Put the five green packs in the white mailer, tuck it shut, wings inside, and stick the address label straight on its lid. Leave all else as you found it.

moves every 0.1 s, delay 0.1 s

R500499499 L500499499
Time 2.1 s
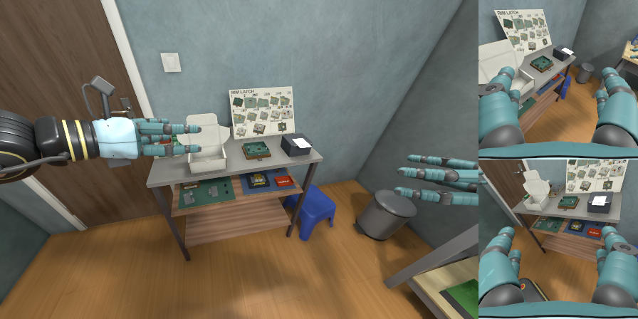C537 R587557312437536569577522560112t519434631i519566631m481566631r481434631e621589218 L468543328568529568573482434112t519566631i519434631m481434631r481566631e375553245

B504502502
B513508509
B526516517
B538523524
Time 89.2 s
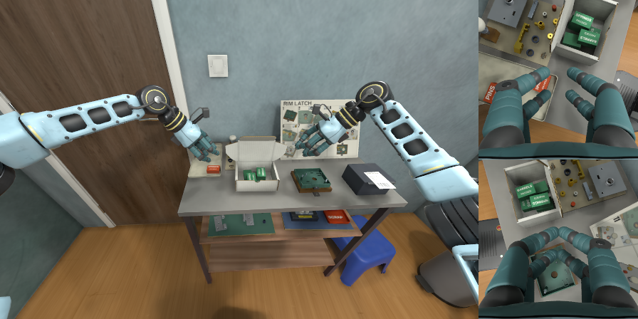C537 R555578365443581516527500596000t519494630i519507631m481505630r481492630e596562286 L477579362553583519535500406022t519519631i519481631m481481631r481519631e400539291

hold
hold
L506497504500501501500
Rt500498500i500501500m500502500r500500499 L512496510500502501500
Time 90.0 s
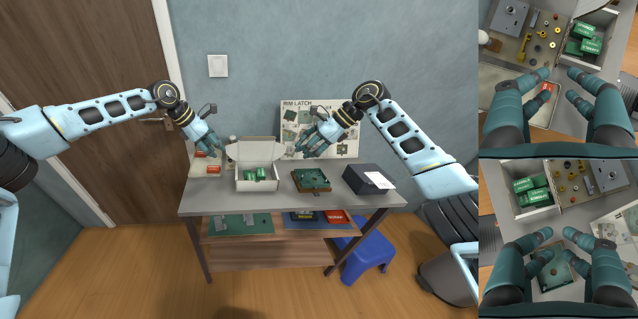C537 R555578365446583515527500596016t519483631i519516631m481515631r481484631e595561286 L483577367552583518532500405022t519519631i519481631m481481631r481519631e406538295

R483494507500502500500t500498500i500503500r500497500 L517503502
R481495507m500501500 L516504500
R482498505t500501500 L511503499
R482501502i500499500m500499500r500501500
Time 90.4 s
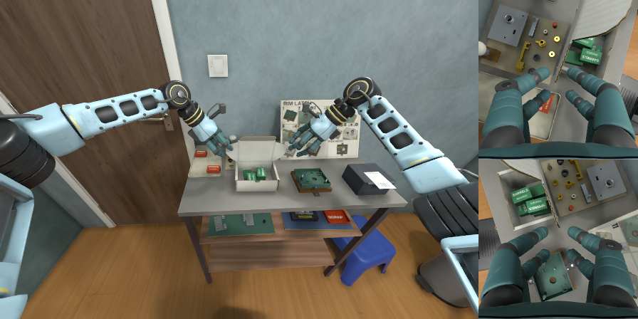C537 R549577368446583516529500596025t519479631i519520631m481520631r481480631e592560288 L489578368553583518532500405022t519519631i519481631m481481631r481519631e411538298

R483503500
R485504499t500501500
R490503499r500501500
hold
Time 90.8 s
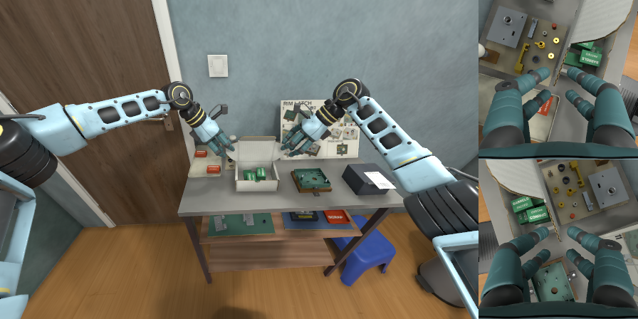C537 R544578368447583516529500596023t519480631i519519631m481520631r481480631e589560289 L490579368553583518532500405022t519519631i519481631m481481631r481519631e412538299

hold
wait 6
Rt500505500i500494500m500495500r500505500 Lt500495500i500505500m500505500r500496500
hold
Rt500505500i500494500m500494500r500505500 Lt500494500i500505500m500505500r500496500
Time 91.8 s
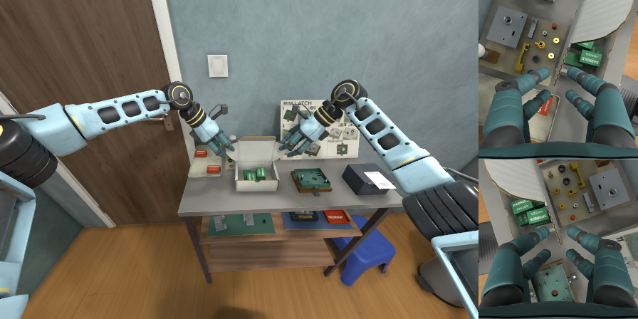C537 R543578368446583516529500596021t519482631i519518631m481519631r481482631e589560290 L490579368553583518532500405020t519518631i519482631m481482631r481518631e412538299

Rt500505500i500494500m500494500r500505500 Lt500494500i500505500m500505500r500496500
Rt500505500i500494500m500494500r500505500 Lt500495500i500505500m500505500r500496500
Rt500505500i500494500m500494500r500505500 Lt500494500i500505500m500505500r500496500
Rt500505500i500494500m500494500r500505500 Lt500494500i500505500m500505500r500496500
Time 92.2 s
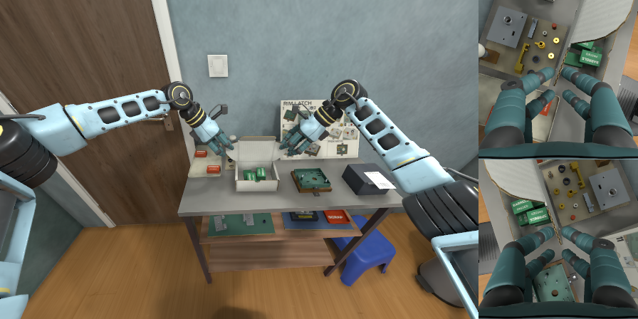C537 R543578368446583516529500596006t519488631i519511631m481512631r481488631e589560290 L490579368553583518532500405007t519511631i519488631m481488631r481513631e412538299

Rt500505500i500495500m500494500r500505500 Lt500495500i500505500m500505500r500496500
R500500498500503500500t500500499i500499499r500505500 L500499498500498500500t500500499i500500499m500505500r500496501
R498500496500507500500t500503498i500493497m500496498r500504498 L501500497500494500500i500500499r500496500e499494497
R497500494500511500500t500507497i500487494m500490495r500509495 L502500496501490500500r500495500
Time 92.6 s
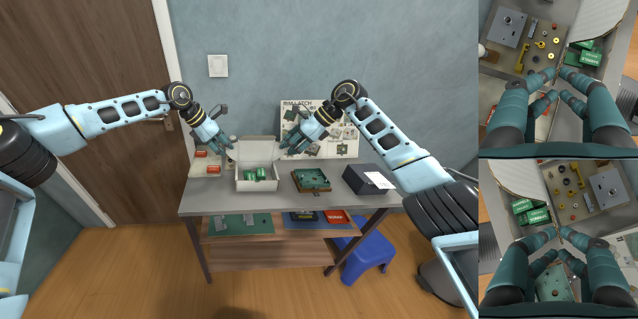C537 R543578368447583517530500595001t519492632i519508632m481506632r481492632e589560289 L490578368553583518533500405001t519507632i519490632m481494631r481509631e412538299

R497500493500513500500t500511495i500482491m500485491r500515492 L503500494501488500500t500495499i500506498m500504498r500496498
R496500493500515500500t500511495 L504500493500486499500t500491497i500512495m500511494r500490495
R496500492500518500500m500485492 L504500491500482499500t500488495i500518492m500516491r500485491
R495500489500520500500 L505500489500480500500i500519491m500516491
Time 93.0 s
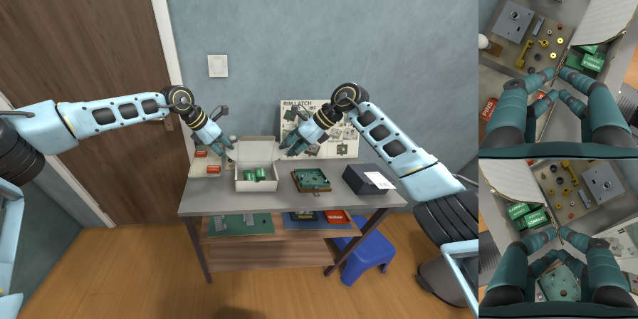C537 R542579367450583525544500590000t518493630i519507631m481505630r481494630e594563287 L490579366550583525545500411000t518506631i519490631m481495631r481507631e410535297

R494501487500521500500 L506500487500480500500
R492501487500520500500 L508500487500480500500i500518492m500515492r500486493
R490501487500519500500 L510501487500480500500
R488502487500518501500 L512501487500481500500
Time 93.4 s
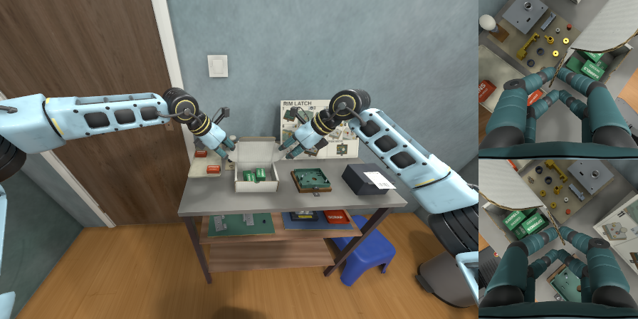C537 R541579364458583537565499576000t518494630i519508632m481505630r481494630e599565283 L491579363542583537566500425000t518504630i519490631m481496630r481507630e409529294

R487503486500516501500t501507497i500481490 L513502485500484500500t501493497i500519491e516480497
R486504485500514500500 L514504485500487500500
R486506485500511500500 L514506485500489501500
R488507486499508500500 L512507486500492501500
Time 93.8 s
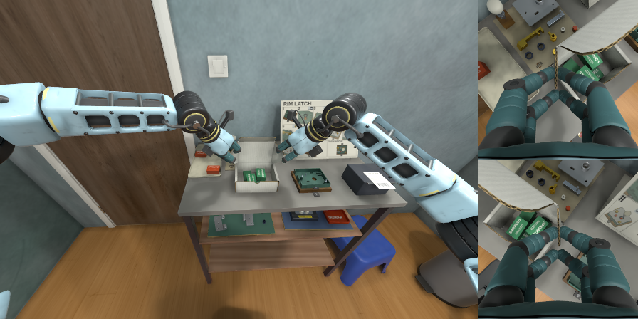C537 R537580359466583545580500560000t519494630i519507631m481505630r481494630e602566282 L495580359534583545580500440000t519504630i519490631m481496630r481507630e413523292

R490509487499505500500 L510508486500495500500
R493510486 L508510485500497500500
R495512483 L505512483
R497514480t499510496i500483492 L504514480
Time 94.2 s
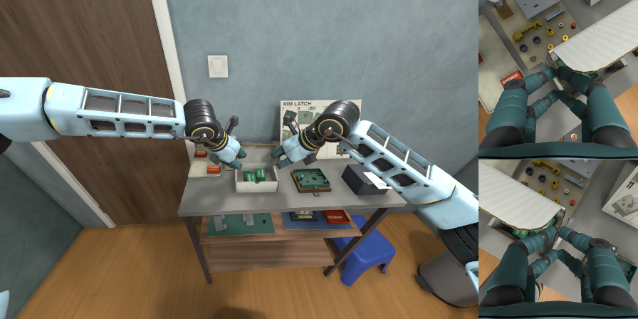C537 R534582355470583548585500553000t520493631i519507631m481505630r481494630e603567281 L498582354529582549585500448000t520505631i519491631m481496630r481507630e417519292

R498515478 L503515478
R498514478 L501514477
R499513478 L500514477t498490495
R499511480 L500511479
